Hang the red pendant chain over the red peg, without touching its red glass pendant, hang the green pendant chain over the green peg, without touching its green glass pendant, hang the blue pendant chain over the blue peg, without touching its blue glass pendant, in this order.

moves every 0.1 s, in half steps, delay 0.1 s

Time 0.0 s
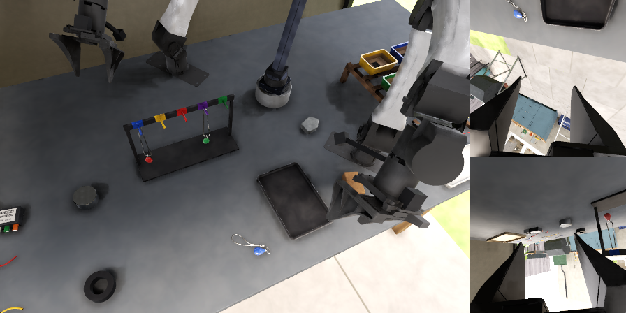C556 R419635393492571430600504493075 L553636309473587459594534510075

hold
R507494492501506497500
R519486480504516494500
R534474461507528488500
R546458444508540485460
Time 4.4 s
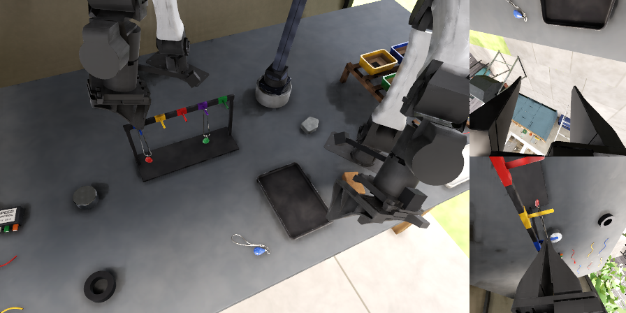C556 R453628354482596478545488411001 L553636309473587459594534510075

R500502496
R501490493
R505476487499500498500
R511462481495502498500
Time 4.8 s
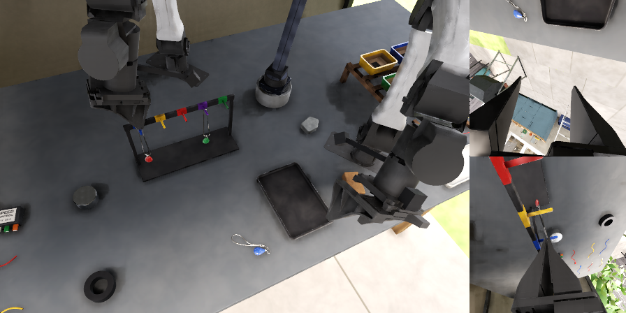C556 R453627353483596479545489411001 L553636309473587459594534510075

R523454478493502499500
R538458477493500499500
R550466480495500498500
R560476491496500495500
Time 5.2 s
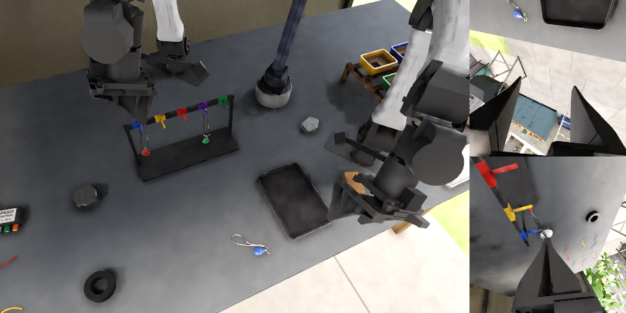C556 R459618349484595474545484412001 L553636309473587459594534510075

R567482501496500493500
R571488512500500491500
R569490522502500490500
R556490528500500491500
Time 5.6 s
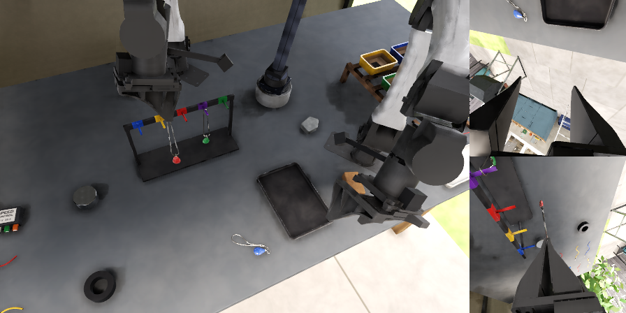C556 R472617351489596474544482412001 L553636309473587459594534510075

R540490532498500492500
R523492533499500494500
R511494528500500496500
R504496522
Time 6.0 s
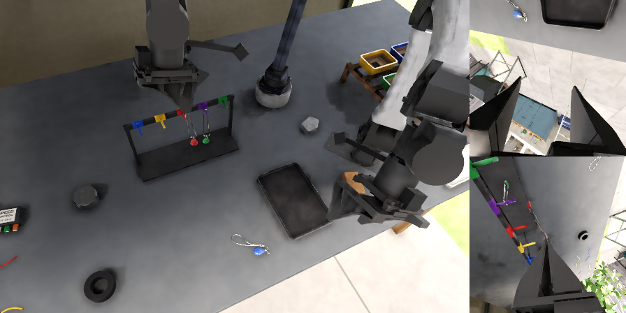C556 R477616356492596474544480412001 L553636309473587459594534510075

R502498517
hold
R504496507
hold
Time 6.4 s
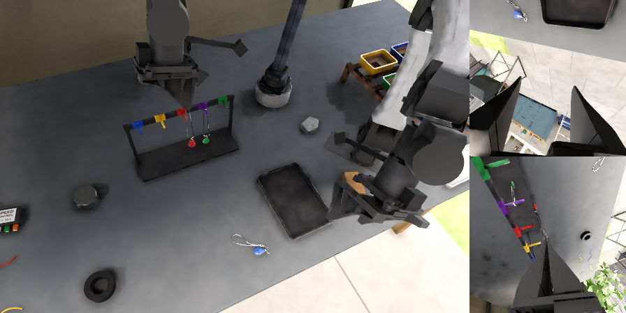C556 R477616358492597475544481412001 L553636309473587459594534510075

hold
hold
hold
hold
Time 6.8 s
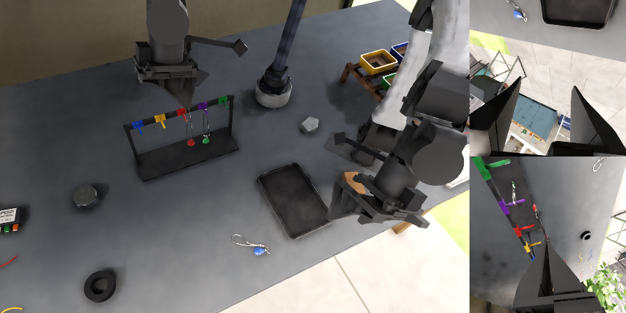C556 R477616359492597475544481412001 L553636309473587459594534510075

hold
hold
hold
hold
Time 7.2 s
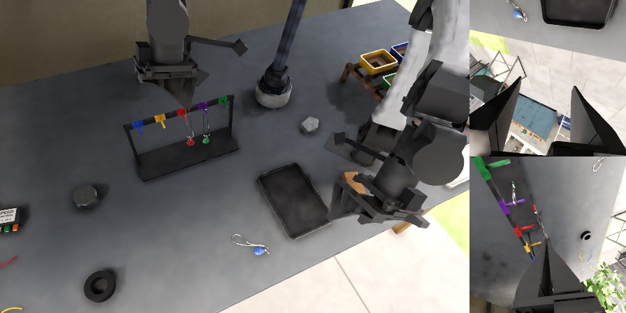C556 R477616359492597475544481412001 L553636309473587459594534510075

hold
R503496505
R500496509
R499496512
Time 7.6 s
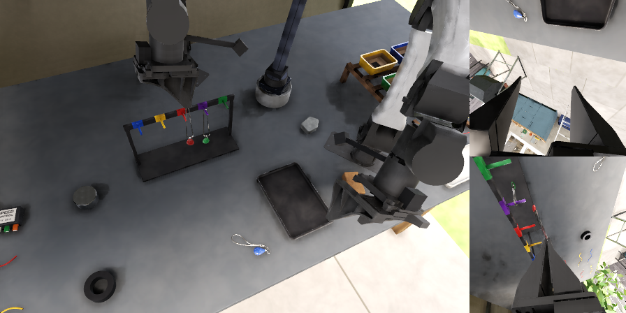C556 R476616359492597475544481412001 L553636309473587459594534510075

R497496512
R494500516
R491506518
R491514518
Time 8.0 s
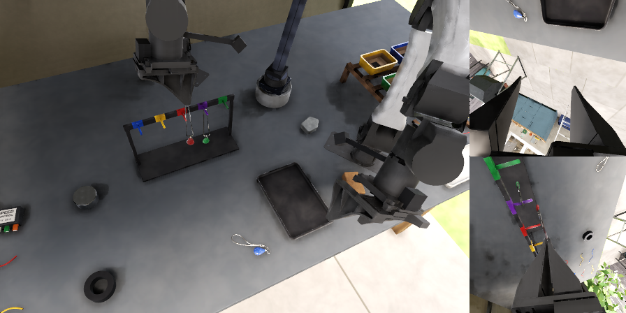C556 R475617362492597475543481412001 L553636309473587459594534510075

R491520513501500502500
R492528511502500504500
R492534506504498507500
R494536505504498509500
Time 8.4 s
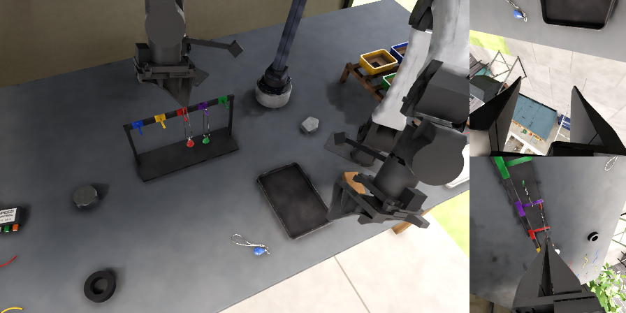C556 R474622364490597477544484412001 L553636309473587459594534510075

R495532503504500509500
R498528501504500507500
R502524499504500507500
R502518499
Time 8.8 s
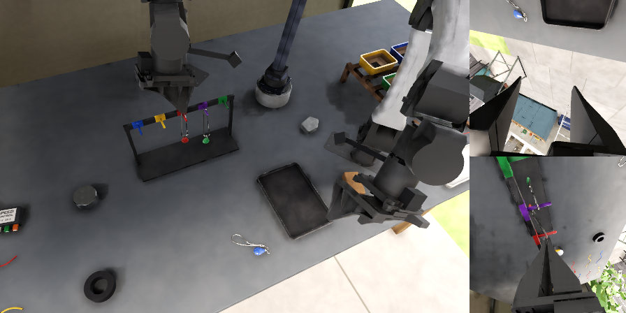C556 R473626365486597479545487412001 L553636309473587459594534510075

hold
R499510498503500501500
hold
hold
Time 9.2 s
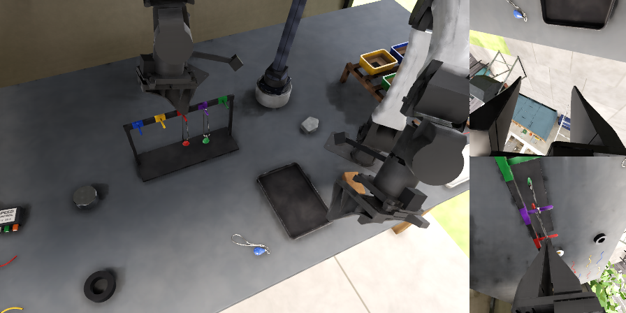C556 R473627365485597480545488412001 L553636309473587459594534510075

hold
hold
hold
hold
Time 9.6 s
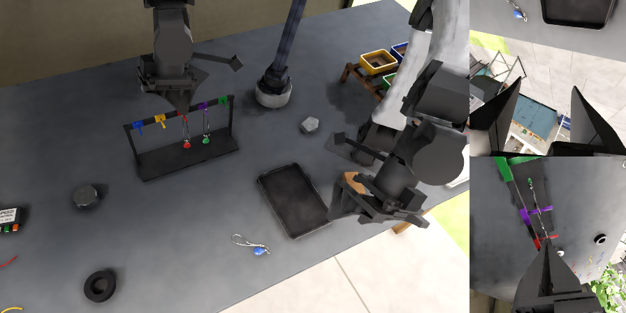C556 R473627365485597479545488412001 L553636309473587459594534510075

hold
R499504498500500500512
hold
R502504499
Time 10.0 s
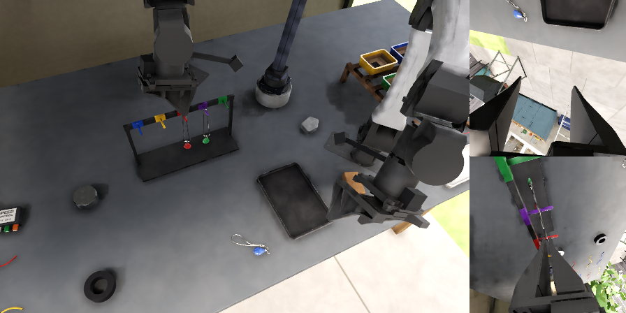C556 R473627364485597479545488411013 L553636309473587459594534510075

hold
hold
hold
hold
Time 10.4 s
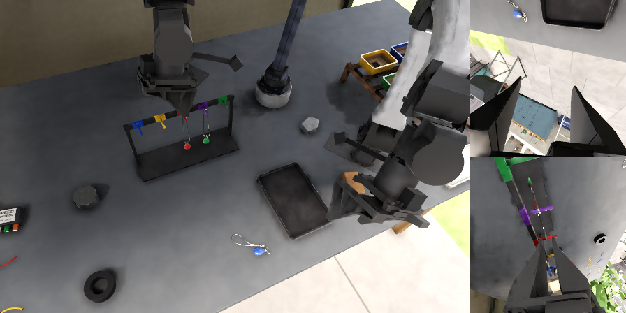C556 R473627364485597479545488412013 L553636309473587459594534510075

R500498500
R502490499
R511480504
R521472507
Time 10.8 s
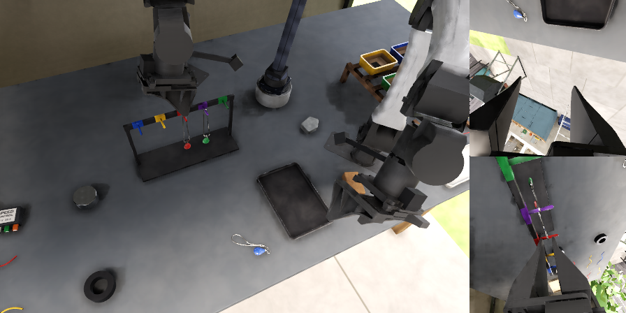C556 R474626365485597480545488412013 L553636309473587459594534510075

R538478515501500502500
R547486519
R545494518
R534498515
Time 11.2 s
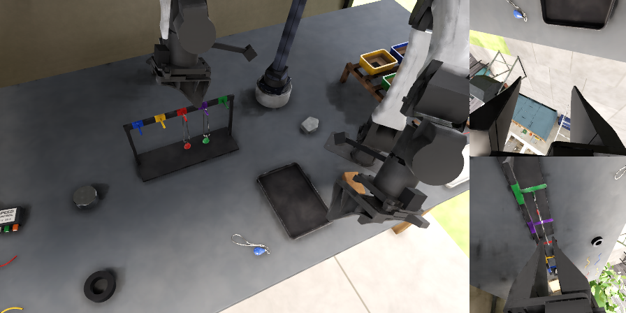C556 R482623369485597480546489412013 L553636309473587459594534510075

R520498508500502500500
hold
hold
R498506501
R498514501
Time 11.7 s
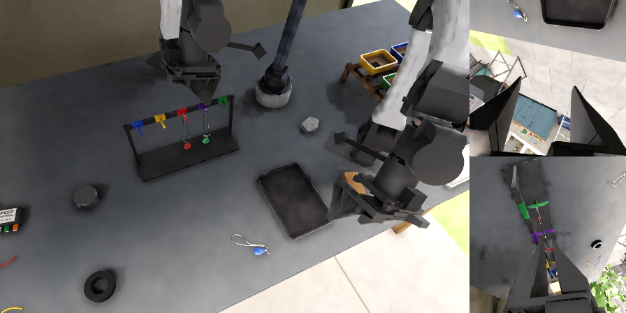C556 R484623369485597480545489411013 L553636309473587459594534510075

R498526501501500502500
R498530501
R498524501
R497516499
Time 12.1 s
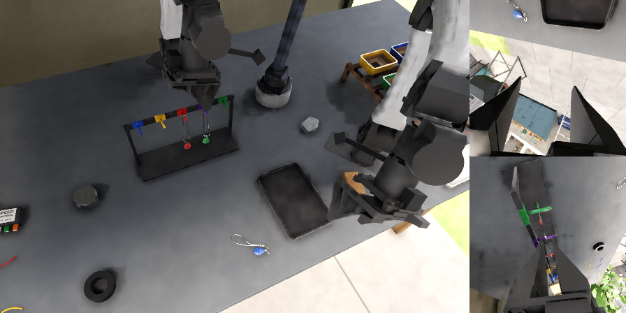C556 R484628369485597481545490411013 L553636309473587459594534510075

hold
hold
R498512501501500502492
hold
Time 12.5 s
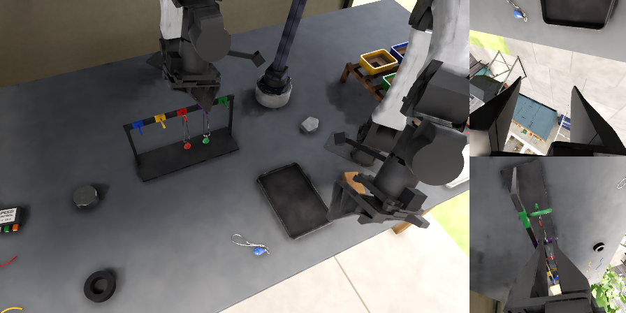C556 R484628369485597480545489411011 L553636309473587459594534510075

hold
hold
hold
hold
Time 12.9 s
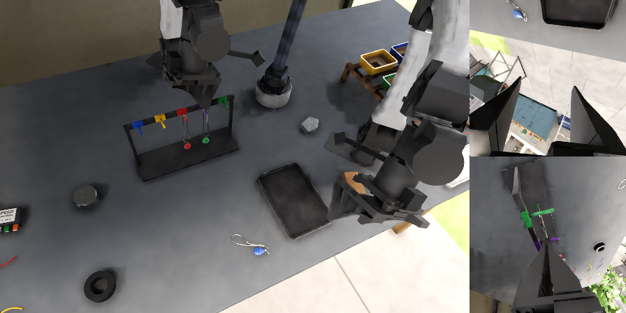C556 R484628370485597481545490411001 L553636309473587459594534510075

hold
R498504496
R497498495
R500486491498500501500
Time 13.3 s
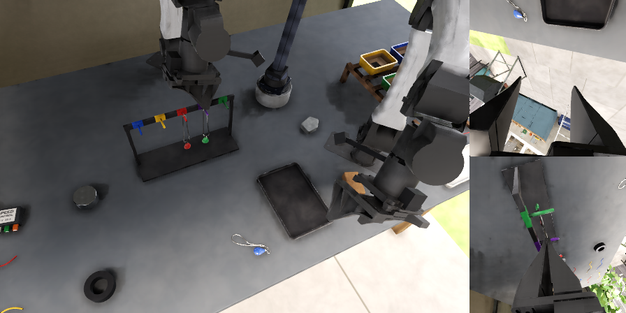C556 R483628370485597481545490411001 L553636309473587459594534510075

R504474485497500499500
R510462475494500496500
R520458472493500495500
R530462474492500493500
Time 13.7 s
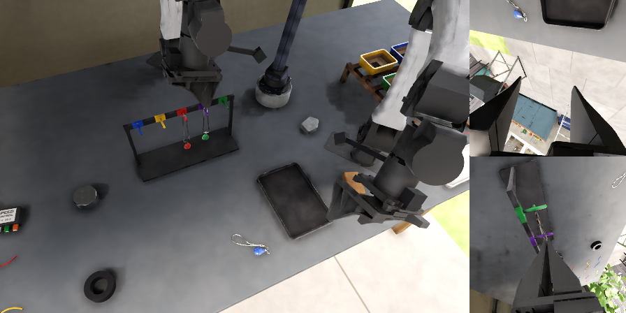C556 R485623367486597478545487412001 L553636309473587459594534510075

R543468479491500491500
R552474488493500490500
R550480498495500494500
R540488509497500495500
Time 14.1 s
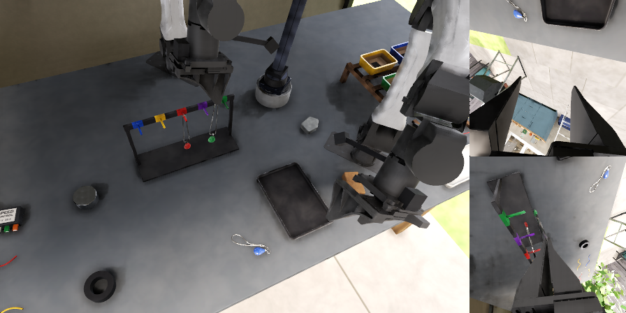C556 R493617364491596473544479413001 L553636309473587459594534510075

R530494516
R517496521501500497500
R507496523
R498494523
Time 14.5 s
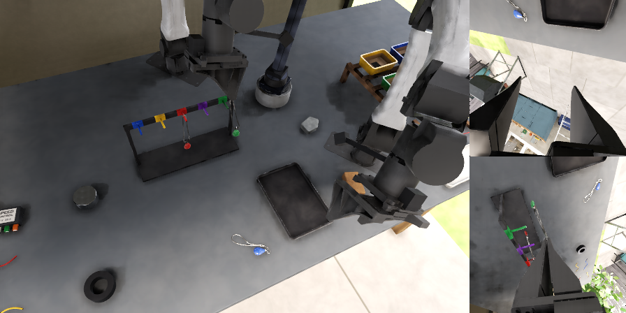C556 R498616366493596472544478413001 L553636309473587459594534510075

R495494522
hold
hold
hold
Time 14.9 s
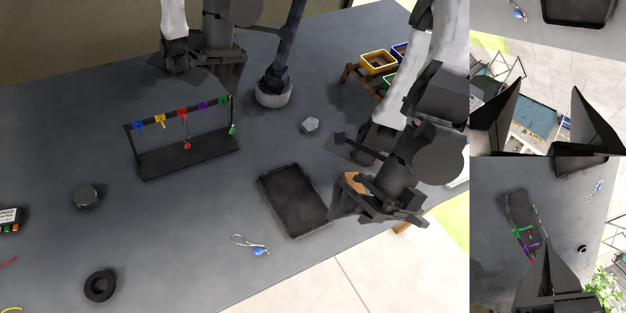C556 R497615368494596472544477413001 L553636309473587459594534510075

hold
hold
hold
hold
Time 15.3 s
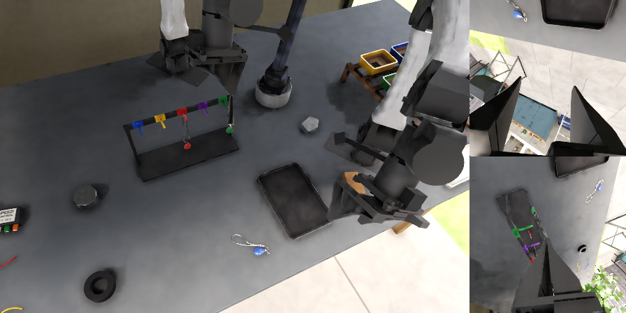C556 R497615368494596472544478413001 L553636309473587459594534510075

hold
hold
hold
hold
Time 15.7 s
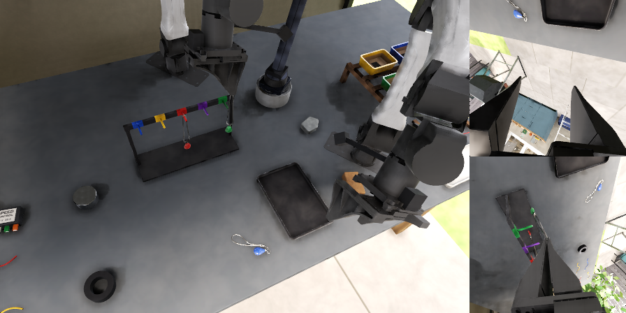C556 R497615368494596472544478413001 L553636309473587459594534510075

hold
hold
hold
hold
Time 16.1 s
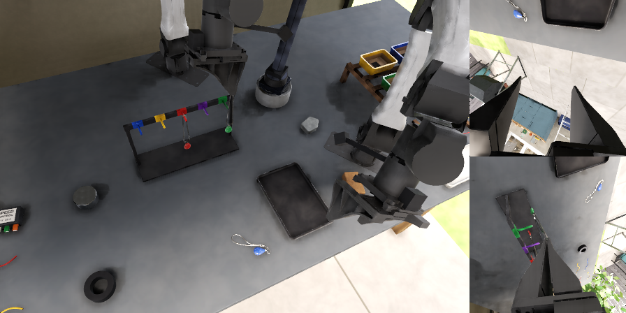C556 R497615368494596472544478413001 L553636309473587459594534510075

hold
hold
hold
R498498510
